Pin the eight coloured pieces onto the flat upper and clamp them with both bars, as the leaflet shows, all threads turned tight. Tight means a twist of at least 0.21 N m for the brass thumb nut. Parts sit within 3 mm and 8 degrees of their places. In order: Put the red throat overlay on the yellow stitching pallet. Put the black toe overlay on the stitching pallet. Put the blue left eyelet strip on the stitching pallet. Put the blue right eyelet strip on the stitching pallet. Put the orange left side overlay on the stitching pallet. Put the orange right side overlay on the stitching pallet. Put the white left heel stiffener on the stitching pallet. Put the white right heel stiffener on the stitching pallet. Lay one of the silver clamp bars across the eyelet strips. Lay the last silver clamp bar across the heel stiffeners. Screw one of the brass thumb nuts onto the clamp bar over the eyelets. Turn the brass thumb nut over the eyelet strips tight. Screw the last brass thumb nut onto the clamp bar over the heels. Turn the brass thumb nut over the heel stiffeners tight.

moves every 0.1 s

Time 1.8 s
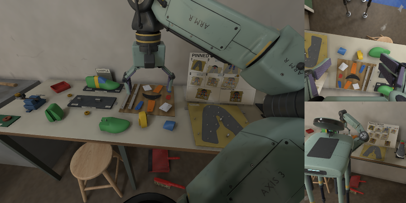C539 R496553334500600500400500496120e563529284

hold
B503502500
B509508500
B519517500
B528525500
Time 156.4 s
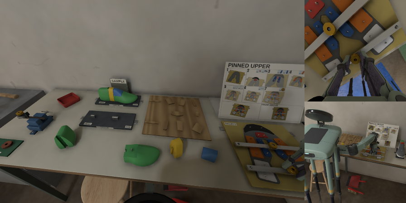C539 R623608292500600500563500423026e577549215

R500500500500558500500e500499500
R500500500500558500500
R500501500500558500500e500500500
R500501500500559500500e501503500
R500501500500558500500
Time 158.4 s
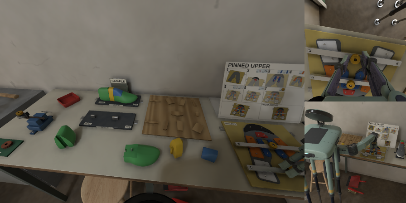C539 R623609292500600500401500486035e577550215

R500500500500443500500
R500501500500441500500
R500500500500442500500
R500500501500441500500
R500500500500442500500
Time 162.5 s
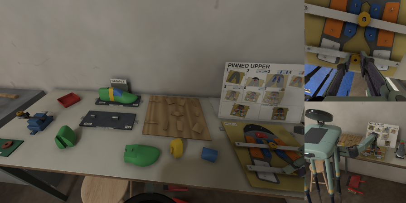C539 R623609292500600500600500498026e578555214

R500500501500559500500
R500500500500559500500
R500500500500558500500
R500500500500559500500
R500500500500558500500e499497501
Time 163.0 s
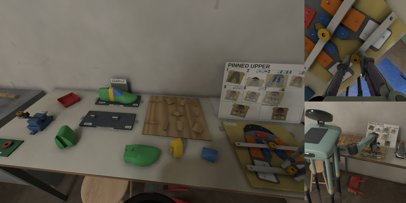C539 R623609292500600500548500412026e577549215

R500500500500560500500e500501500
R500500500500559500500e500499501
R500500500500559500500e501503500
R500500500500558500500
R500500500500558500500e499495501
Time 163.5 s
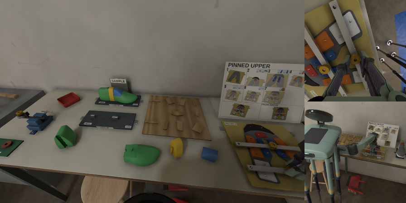C539 R623609292500600500446500416026e577549215

R500500500500559500500e501501500
R500500500500560500500
R500500500500560500500e499497501
R500500500500555500500e501504500
R500500500500536500500
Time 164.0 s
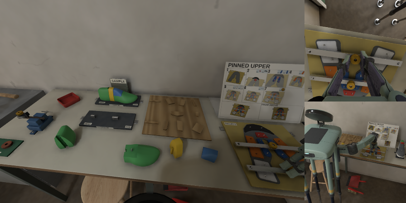C539 R624609292500600500400500505026e577548215

R500500501500513500500
hold
hold
R500500500500498500510
R500500500500495500509
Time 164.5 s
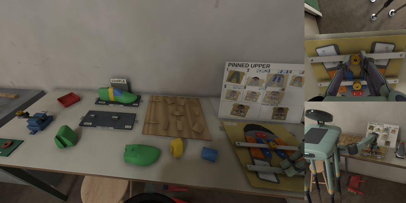C539 R623609292500600500401500516027e577549215

R500500500500489500500
R500500500500481500500
R500500500500465500500e504511499
R500500500500450500500
R500500500500443500500
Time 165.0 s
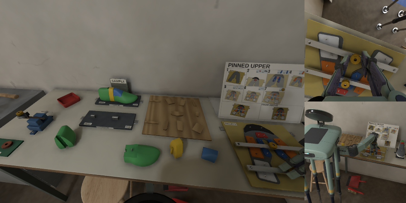C539 R623609292500600500406500467035e578553214

R500500500500441500500
R499500501500441500500
R500500500500442500500
R500500500500441500500
R500500500500442500500
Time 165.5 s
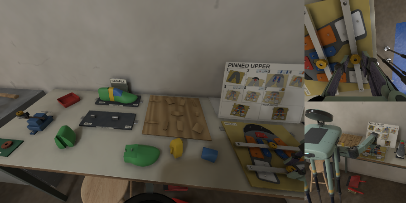C539 R623609292500600500483500401035e579558214

R499500500500441500500
R500500500500441500500
R500500500500440500500
R500500500500441500500
R500500501500442500500
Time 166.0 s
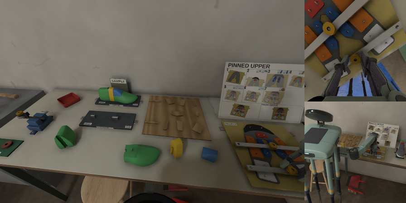C539 R623609292500600500579500438035e580562214

R500500500500442500500
R500500500500441500500
R500500500500442500500e499495500
R500499500500441500500
R500499499500441500500
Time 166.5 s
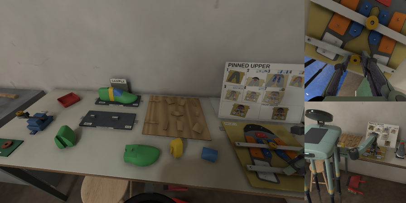C539 R623609293500600500592500538035e580562214

R500500500500442500500
R500500500500441500500
R500500500500440500500e499495500
R500500500500440500500e498491499
R500500500500442500500
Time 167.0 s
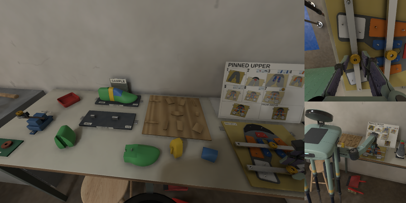C539 R623609292500600500511500599035e580562214

R500500500500446500500
R500500500500464500500
hold
R500500500500497500500
hold
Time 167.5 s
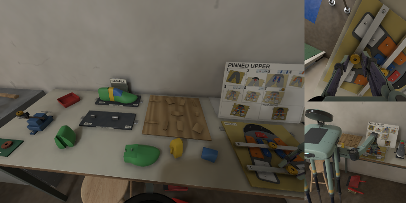C539 R623609292500600500460500592035e581564214

hold
R500500500500503500480
R500500500500505500500
R500500500500511500500
R500500500500519500500
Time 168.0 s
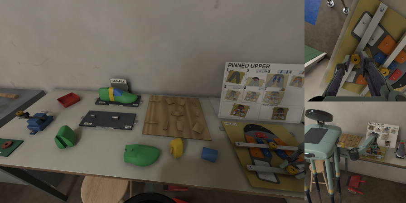C539 R623609292500600500467500594027e580563214

R500500501500535500500
R500500501500550500500
R500500501500558500500
R500500501500560500500
R500500501500560500500
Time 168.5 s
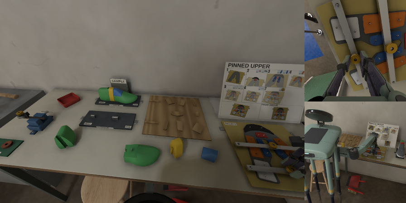C539 R623609292500600500550500586026e580560214

R500500501500558500500
R500500501500559500500
R500500501500558500500
R500500501500559500500
R500500501500559500500
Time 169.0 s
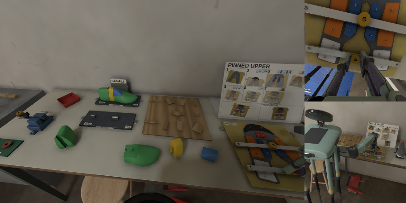C539 R623609292500600500600500498026e579556214

R500500501500558500500
R500500501500559500500
R500500501500559500500
R500500501500559500500
R500500500500560500500e497491501
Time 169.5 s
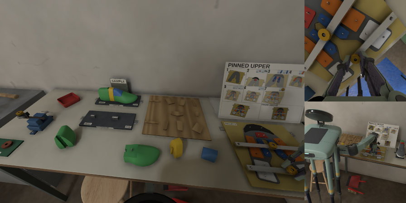C539 R623609293500600500547500412026e577549215

R500500500500559500500e500499501
R500500500500559500500
R500500500500559500500e500500500
R500500500500559500500e501502500
R500500500500560500500
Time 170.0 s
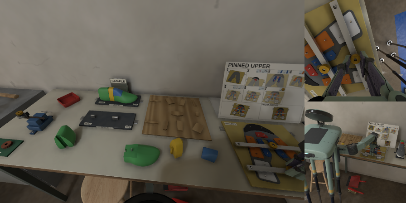C539 R623609292500600500447500416026e577549215

R500500500500560500500e501501501
R500500500500560500500e501503500
R500500500500558500500
R500500500500556500500e501502500
R500500500500536500500
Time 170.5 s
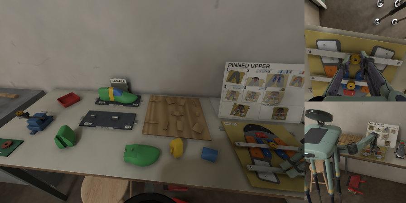C539 R624609292500600500400500505026e577548215

R500500500500513500500
hold
hold
R500500500500498500510
R500500501500495500509e502505500
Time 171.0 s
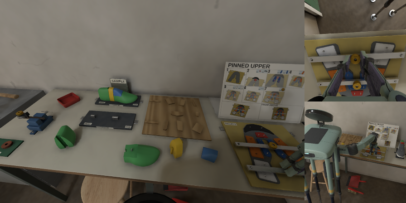C539 R624609292500600500401500515028e577549215

R500500501500489500500
R500501500500481500500
R499500500500465500500
R500500500500450500500
R500500500500443500500
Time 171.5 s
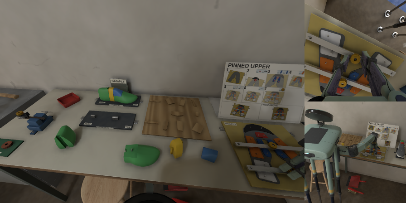C539 R624609293500600500409500458035e578553214

R500500500500441500500
R500500500500440500500
R500500500499441500500
R500500500499441500500
R500500500500441500500
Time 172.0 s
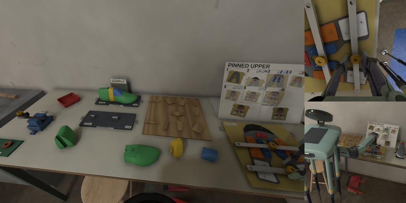C539 R623609292500600499495499400035e579558214

R499500500500441500500e503513500
R500500500500442500500
R500501500500440500500
R500500500500440500500
R500500500500440500500
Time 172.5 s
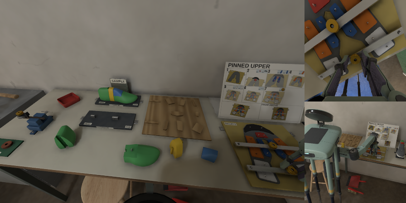C539 R623609292500600500585500447035e580563214

R500500500500441500500
R500500500500440500500e500500500
R500500500499440500500e499493501
R500500500499441500500
R499500500500441500500
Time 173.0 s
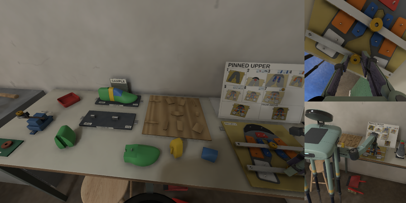C539 R623609293500600500587500549035e580563214

R500500500500440501500
R500500500500442500500
R500500500500441500500e499494500
R500500499500441500500e498490499
R501500500500442500500
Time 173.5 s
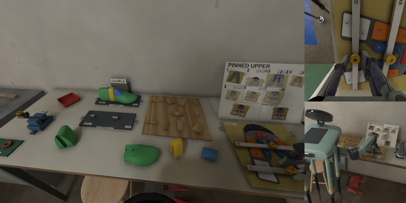C539 R623609292500600500499500600035e580563214

R500501500500441500500
R500500500500441500500
R500499500500445500500
R500500500500464500500
hold
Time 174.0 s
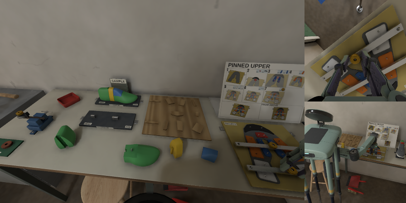C539 R623609292500600500424500566035e581565214

R500500500500498500500
hold
R500500500500500500480
R500500500500502500500
R500500500500504500500
R500500500500511500500
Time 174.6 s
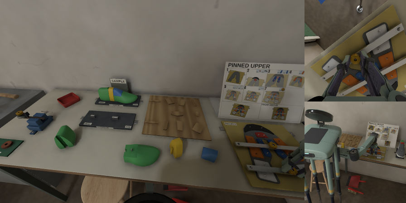C539 R623609292500600500426500567027e581565214

R500500501500520500500
R500500500500536500500
R500500500500549500500
R499500500500557500500
R499500501500558500500
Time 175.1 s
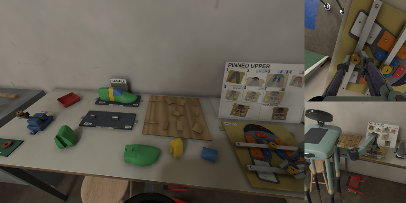C539 R623609292500600500485500599026e580563214

R499500501500560500500
R500500501500559500500
R500500501500559500500
R500500501500558500500
R500500501500560500500
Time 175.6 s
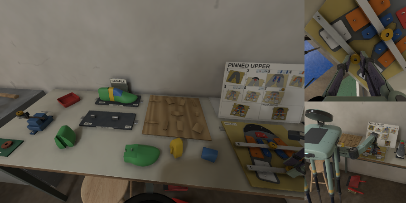C539 R623609292500600500580500560026e579559214

R500500501500560500500
R500500501500559500500
R500500501500560500500
R500500501500559500500
R500500501500559500500
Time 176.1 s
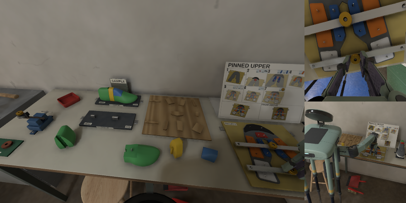C539 R623609292500600500591500458026e578554214

R500500501500559500500
R500500501500558500500
R500500501500559500500
R500500500500559500500e499498500
R500501500500559499500
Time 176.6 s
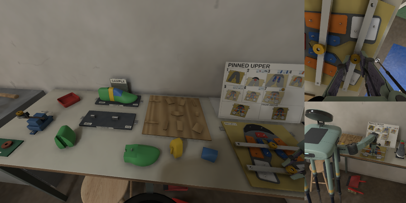C539 R623609292500600500508500400026e577549215

R500501500500560500500e500499500
R500500501500561500500e502503501
R499500501500561500500
R500500500500560500500e500500500
R500500500500556500500e501505499
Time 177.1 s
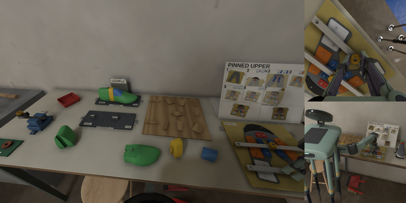C539 R623609293500600500417500445027e577548215

R500500500500536501500
R500500500500514500500
hold
hold
R500500500500525500500
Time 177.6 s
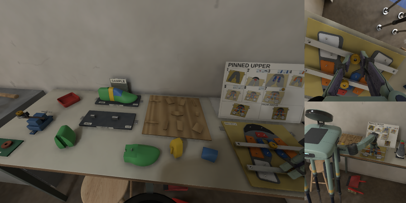C539 R623609292500600499403500474026e577549215

R500500500500545500500e499496500
R499500501500536500500
R499500501500515500500
hold
hold
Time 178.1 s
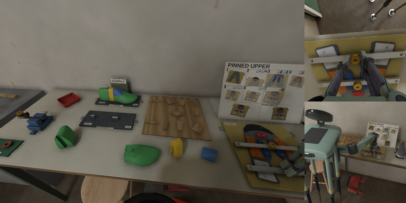C539 R623609292500600499402500518026e577548215

Re501505499
Re505518497
Re508530496
Re510537498
Re509539500
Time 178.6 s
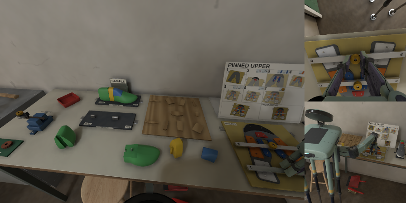C539 R623609292500600499402500519026e579558214

Re508541502
Re507540505
Re506539508
hold
R500500501501499500540
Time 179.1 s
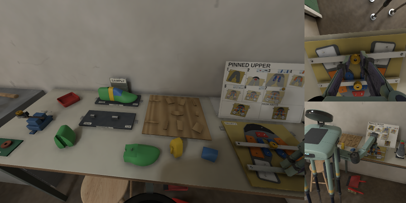C539 R623608292500600499402500519026e583575217

R500500501501499500540
R500499500500500500540
R500499499500500500540
R500498499500500500540
R500491500500500500540e502508505
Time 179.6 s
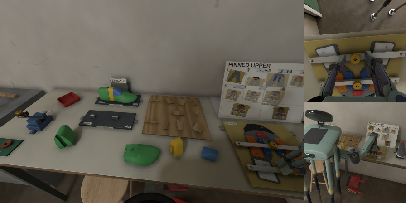C539 R623608292500600500402500518059e583575217

R500481500500500500540e502494506
R499470497500500501540e498471499
R499462492500500500540e493455492
R499458487500500500535e489450490
R499462483e487460488
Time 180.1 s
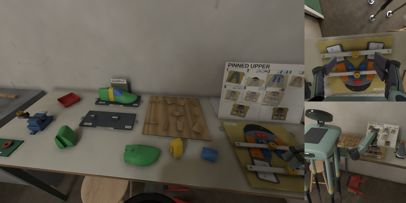C539 R623593290500600500402500518103e581562215

R499467484e492478493
R498474486e498496497
R499483491e500502499
R500490494e500500500
R500495497
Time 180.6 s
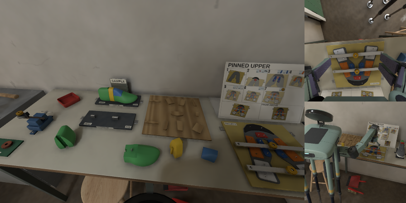C539 R622581283500600500402500518120e578556213

hold
hold
hold
hold
hold
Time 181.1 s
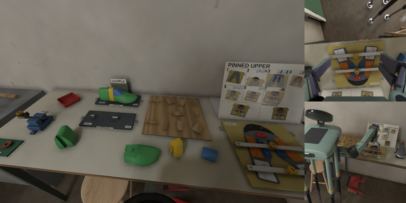C539 R622580283500600500402500518120e578556213

hold
hold
hold
hold
hold
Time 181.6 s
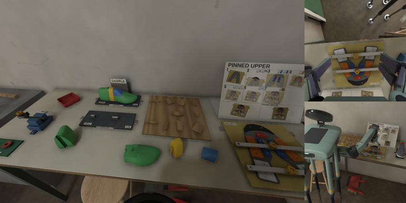C539 R622580283500600500402500518120e578556213

done
